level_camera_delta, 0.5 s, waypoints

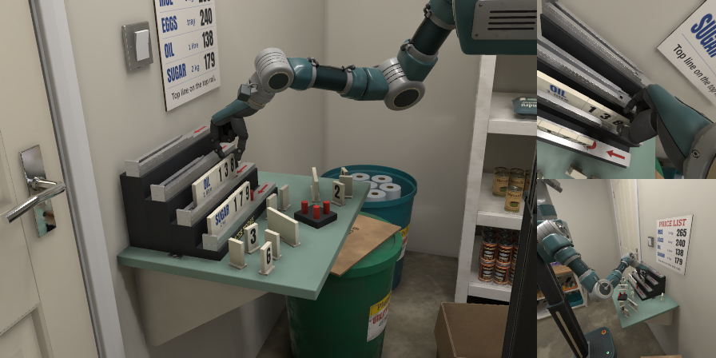R -104 391 1133, -3 100 2, -91 -4 41, 14, tips 15 27 124, 15 67 125, 7 44 69, -10 41 61, -22 39 55. Base. Camera 1331, -1 37 93, 100 4 0

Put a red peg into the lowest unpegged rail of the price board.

R570490474501460505501t500500500i500500500m500500505r500499505l501500505 B500500500
